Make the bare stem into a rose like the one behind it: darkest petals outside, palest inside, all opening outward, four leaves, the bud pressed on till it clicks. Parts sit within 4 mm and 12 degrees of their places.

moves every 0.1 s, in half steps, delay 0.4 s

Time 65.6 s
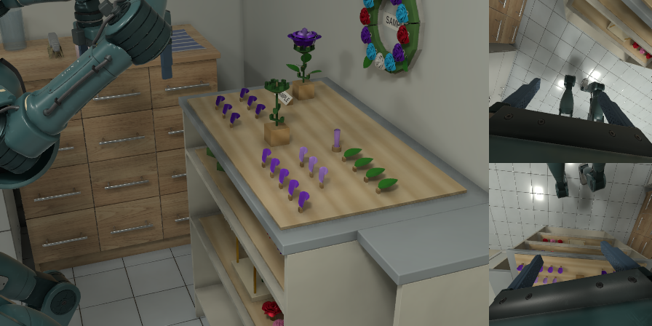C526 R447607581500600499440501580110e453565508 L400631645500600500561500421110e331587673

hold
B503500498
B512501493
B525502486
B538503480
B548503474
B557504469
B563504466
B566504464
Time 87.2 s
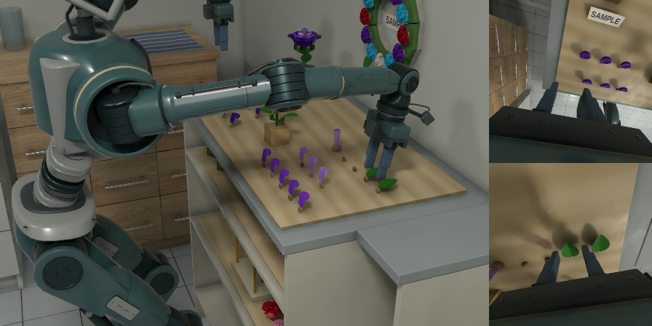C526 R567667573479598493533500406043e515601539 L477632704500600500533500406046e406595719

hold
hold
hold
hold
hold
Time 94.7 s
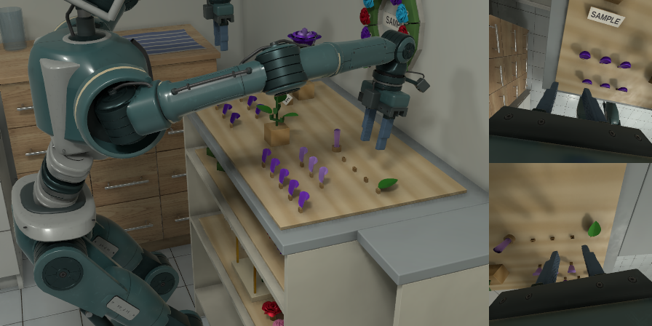C526 R566651572482598491544500410043e513592538 L477632704500600500533500406046e406595719

R502514496
R500504500500500500500
R500502500
hold
hold
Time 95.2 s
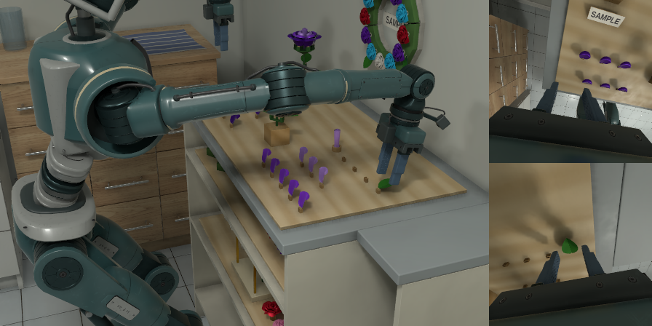C526 R571664560480598493533500406043e514601533 L477632704500600500533500406046e406595719

R498512502
R498524502498500502500
R498524500
R500512500
hold
hold
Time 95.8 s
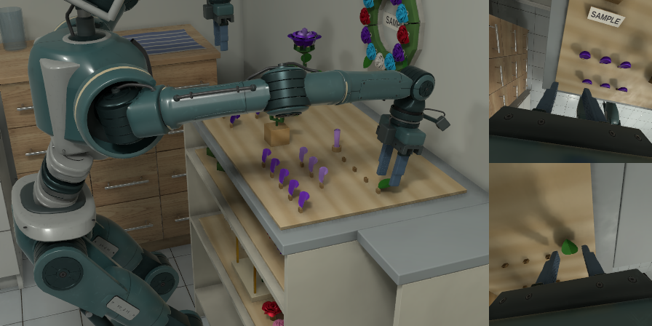C526 R571665560480598493533500406043e514602533 L477632704500600500533500406046e406595719

R500500500500500500482
hold
hold
hold
hold
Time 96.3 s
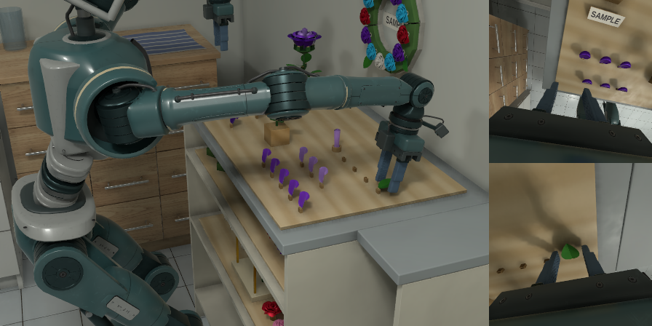C526 R571668560479597492533499406043e515603534 L477632704500600500533500406046e406595719

hold
hold
R500496500500500500497
R500490500500500500508
R500484500
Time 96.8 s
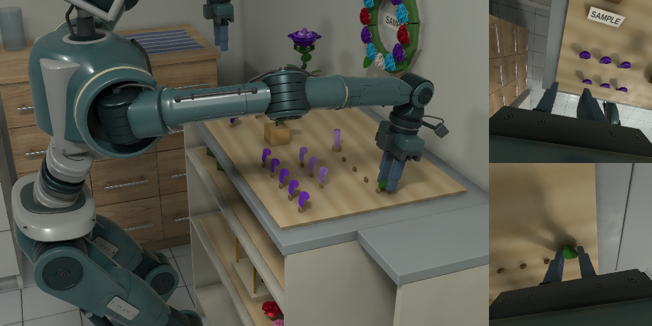C526 R571668560479597492533499406026e515603534 L477632704500600500533500406046e406595719

R500478500
R500464500
R500450500500496500500
R496436500500478500500
R492426501500454500500
R479416508500426498500
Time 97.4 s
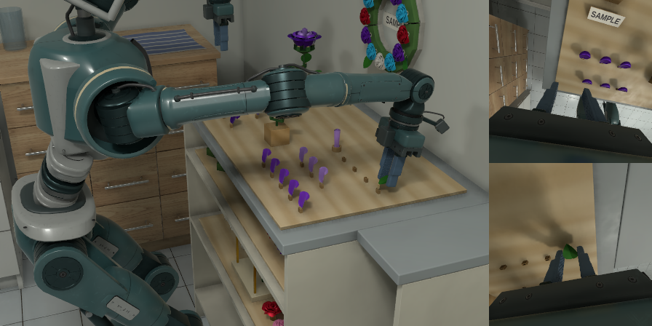C526 R571664560479597492533499406026e514601534 L477632704500600500533500406046e406595719

R465412515500406498500e478432472
R452418520502396498500e473432462
R446430526502392498500
R444446530502392500500
R441454534502392500500
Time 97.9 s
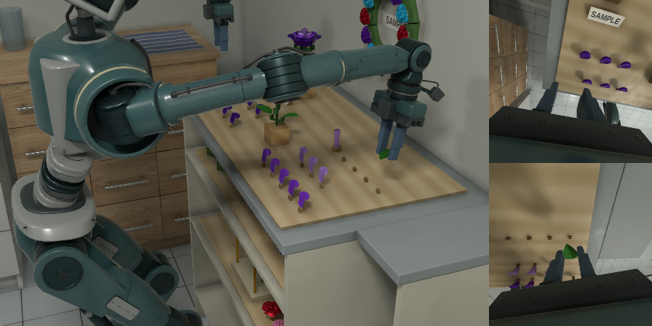C526 R569648561483598486560499420026e512593533 L478632704500600500533500406046e406595719

R439462537502394500500
R437468539500394500500e482480471
R437476541500394502500e484484475
R435480543500394502500e488492477
R435484543502394504500e494500479
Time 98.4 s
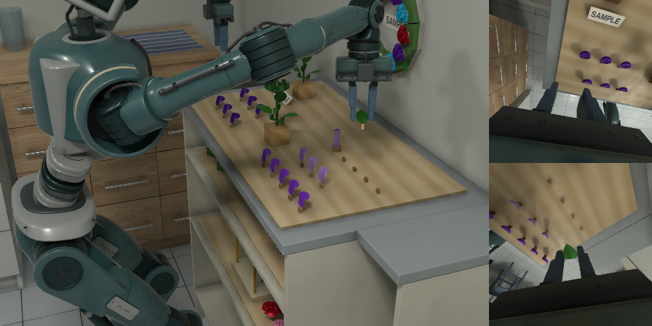C526 R555631568502598481600499505026e506580522 L477632704500600500533500406046e406595719

R434488545502392504500e497502486
R434494549500394504500e501504492
R432500553498392502500e504508500
R430506555498392502500e507510509
R429512557500392502500e511512517
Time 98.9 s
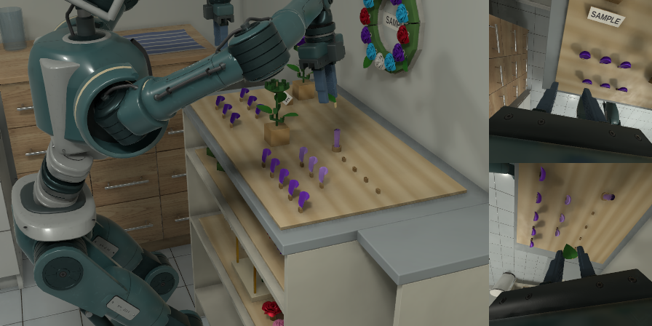C526 R537624580516598493544500590026e502576514 L477631704500600500533500406046e406595719

R431522563498394504500e518514529
R437534567498396502500e523518542
R450550570498400502500e526526550
R467558566498412500500
R486552553500438500500
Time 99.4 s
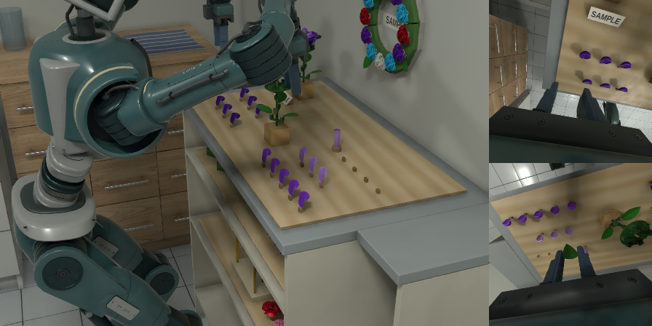C526 R519625595513599508450500587026e504579518 L477632704500600500533500406046e406595719

R499540536500466500500
R505524518
R503512508
R500504502500500500500
R500500500
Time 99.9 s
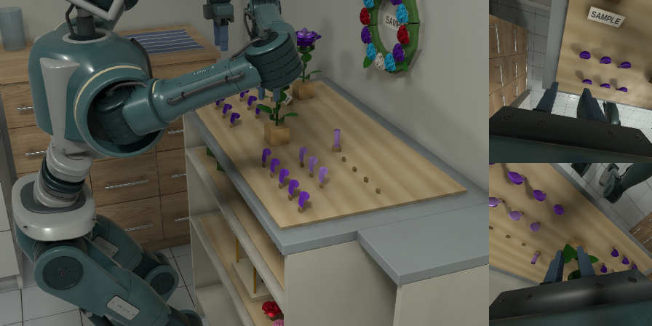C526 R510636610505599512406500533026e509585528 L477632704500600500533500406046e406595719

hold
hold
R505502510
R510508523500502500500
R512514529
R508516527
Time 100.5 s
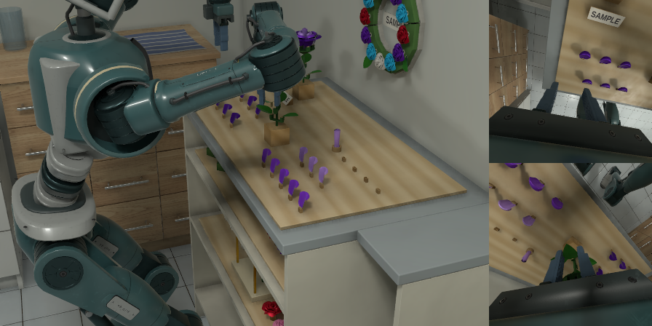C526 R510640613504599512404500527026e511587531 L477632704500600500533500406046e406595719

R507516519
R503516510
R502512506
R500508502
hold
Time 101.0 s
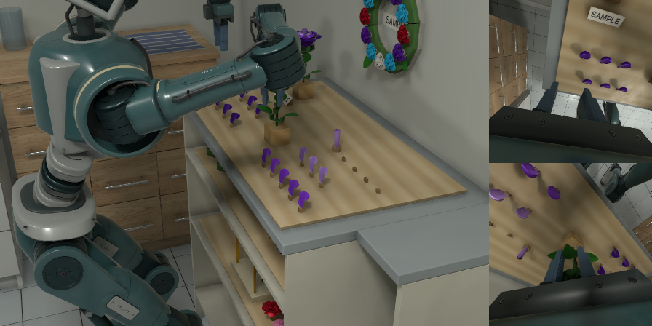C526 R512643618504599512404500528026e511588536 L477632704500600500533500406046e406595719

hold
hold
R500500500500500500512
hold
hold
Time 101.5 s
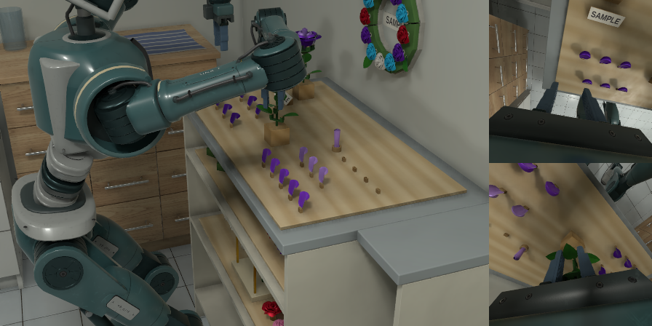C526 R513645619504599512404500528026e512589537 L477632704500600500533500406046e406595719

hold
hold
hold
R497490488 L503486488500500502500
R494476473500504500500 L506474470498500504500
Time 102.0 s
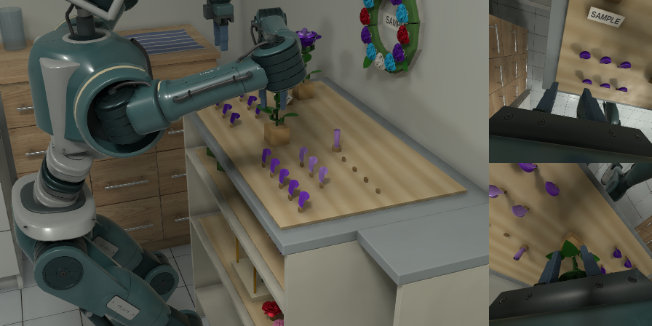C526 R513645619504599512404500528038e512589537 L477632704500600500533500406046e406595719

R491464461500526500500 L513486435497500508500
R491458455498554500500e483462465 L519514405497500512500
R492454445498582502500e477454462 L523540389495500514500e566488477
R495450439498600504500e473454458 L523554387493500513500e570494475
R495450437498610504500e473458460 L522564391493500515500e574504472
R499452440500612504485e471460464 L522572395495500516500
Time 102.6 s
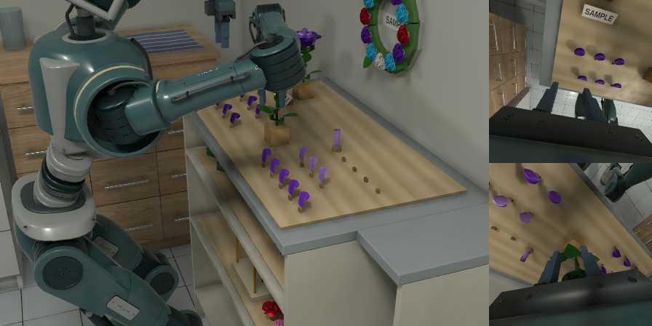C526 R511640614505599512406501535038e511587533 L479628697497600499533500406046e411593717

R502456442500610504500e471464466 L519578403495500516500
R502458444500612504500e470468468 L517582411495500514500
R504460446500612504500e472472470 L513574435495500510500
R506462448502612504500e472476470 L507562460496500506500
R508464448502610502500e472478468 L503538482
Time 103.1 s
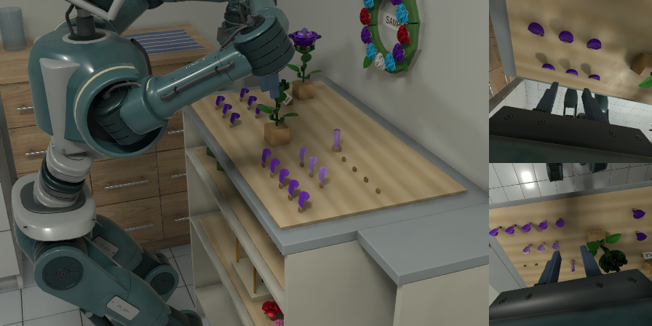C526 R510628599510599503467500594033e504576523 L485643668484598495533500406046e430592710

R510468449502612502500e472480468 L502518494498500502500
R512470449502612502500e472484470
R514470449502612502500e472486468 L500500500500500500500
R516472451502610502500e472488468
R518474451504610500500e472490468
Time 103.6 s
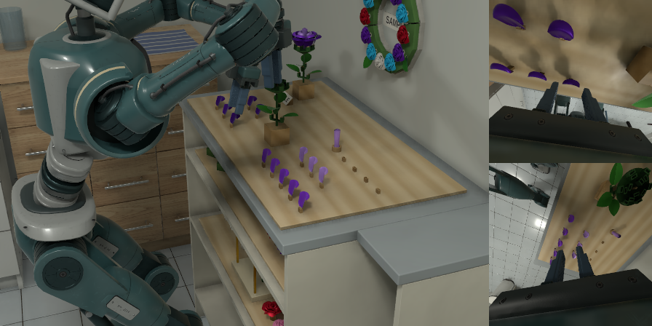C526 R511617585506600495563500578023e496569514 L488660653475597491533500406046e442599704

R520480451502610500500e472494468
R524482450502612500500e474496470
R528486450502610498500e486512467
R530490448502610498500e495522465
R532500448502612498500e499528466
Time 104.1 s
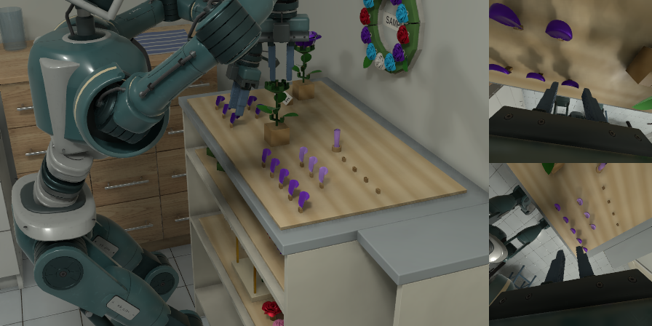C526 R515609570498600495598500479023e488565504 L488660653475596491533500406046e443599704

R534508448500612498500e496526468
R536520453500612498500e500532470
R535532457500612498500e504538470
R531548462500610498500e504540470
R526558470500610498500e506540474
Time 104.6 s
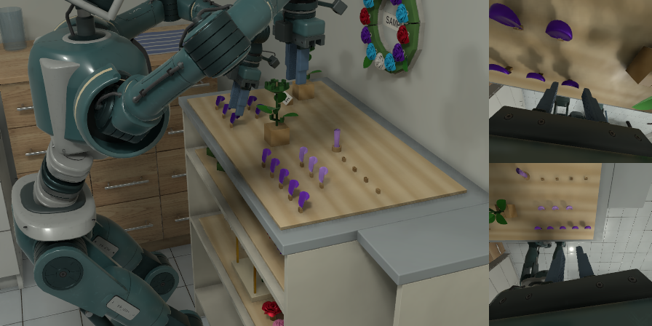C526 R523607557497600500534501406023e485570495 L488660653475596491533500406046e442599704

R520568477500608498500e506538478
R515572485498602500500e503532482
R509564493498584500500e507532487
R504548496500560500500e507528490
R502528498500534500500
